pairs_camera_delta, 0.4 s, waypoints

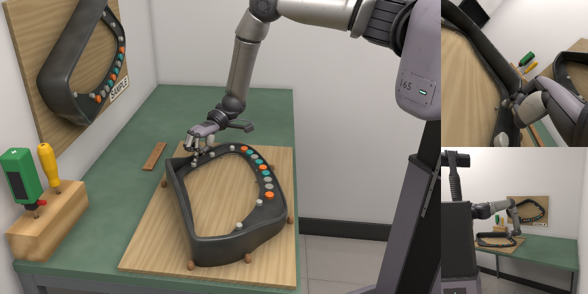R -70 33 1043, -30 95 9, -67 -14 -73, 0, tips 17 37 68, 15 39 104, 5 37 62, -8 34 56. Base. Camera 583, -1 -87 -49

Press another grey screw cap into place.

position x=+6 y=-13 z=+2 rotation rx=+0.6 ry=+0.5 rz=-0.8 thumb thumb_x=+0 thumb_y=+0 thumb_z=-1 index index_x=-1 index_y=+1 index_z=+0 middle middle_x=+0 middle_y=-1 middle_z=+0 ring ring_x=+0 ring_y=-1 ring_z=+0 | base forward=+0 left=+0 turn_left=+0.0
